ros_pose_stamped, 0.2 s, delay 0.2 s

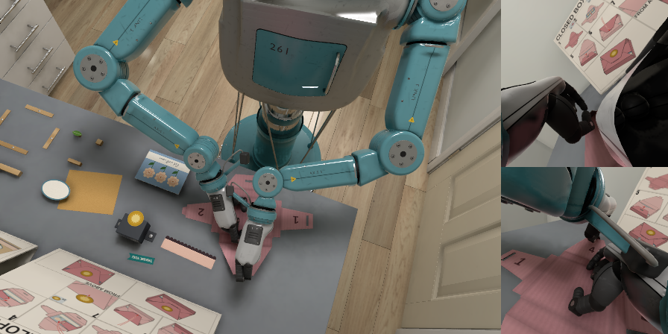R 474 -45 819, -5 50 -86, 99 12 1, 28, tips 17 17 107, 16 77 107, 6 44 74. L 602 -21 860, 47 6 -88, -88 7 -46, 0, tips 18 -36 106, 19 -55 109, 7 -44 66. Base. Camera 718 -29 1733, -40 -3 -92, -19 98 5
right_pose: {position: {x: 0.4740, y: -0.0455, z: 0.8186}, orientation: {x: -0.640, y: -0.722, z: -0.177, w: 0.195}}
right_gripper: {position: 0.0280}
right_thumb: {thumb_x: 0.0172, thumb_y: 0.0171, thumb_z: 0.1065}
right_index: {index_x: 0.0161, index_y: 0.0766, index_z: 0.1072}
right_middle: {middle_x: 0.0061, middle_y: 0.0436, middle_z: 0.0742}
left_pose: {position: {x: 0.6020, y: -0.0214, z: 0.8603}, orientation: {x: -0.668, y: 0.703, z: -0.143, w: 0.195}}
left_gripper: {position: 0.0000}
left_thumb: {thumb_x: 0.0179, thumb_y: -0.0360, thumb_z: 0.1056}
left_index: {index_x: 0.0187, index_y: -0.0548, index_z: 0.1086}
left_middle: {middle_x: 0.0067, middle_y: -0.0438, middle_z: 0.0659}
base: {forward: 0.0000, left: 0.0000, turn_left: 0.000}

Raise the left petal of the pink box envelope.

right_pose: {position: {x: 0.4728, y: -0.0467, z: 0.8100}, orientation: {x: -0.642, y: -0.722, z: -0.172, w: 0.194}}
right_gripper: {position: 0.0298}
right_thumb: {thumb_x: 0.0143, thumb_y: 0.0166, thumb_z: 0.1065}
right_index: {index_x: 0.0143, index_y: 0.0800, index_z: 0.1086}
right_middle: {middle_x: 0.0062, middle_y: 0.0436, middle_z: 0.0743}
left_pose: {position: {x: 0.5909, y: -0.0042, z: 0.8800}, orientation: {x: -0.677, y: 0.701, z: -0.132, w: 0.179}}
left_gripper: {position: 0.0242}
left_thumb: {thumb_x: 0.0158, thumb_y: -0.0177, thumb_z: 0.1076}
left_index: {index_x: 0.0161, index_y: -0.0754, index_z: 0.1075}
left_middle: {middle_x: 0.0067, middle_y: -0.0424, middle_z: 0.0717}
base: {forward: 0.0001, left: -0.0001, turn_left: 0.000}
